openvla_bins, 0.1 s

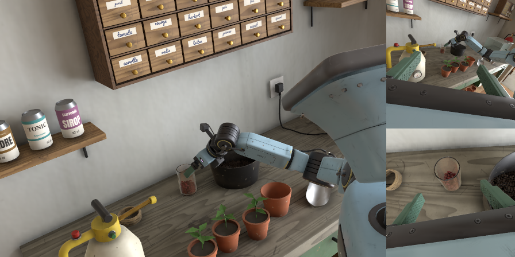R 20 132 1395, -41 50 76, 67 -40 63, 110. L -53 233 643, 4 -36 93, 99 -10 -8, 110. Camera 835, -13 -90 -42

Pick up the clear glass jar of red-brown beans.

122 134 137 128 132 129 255 128 128 128 128 128 128 255
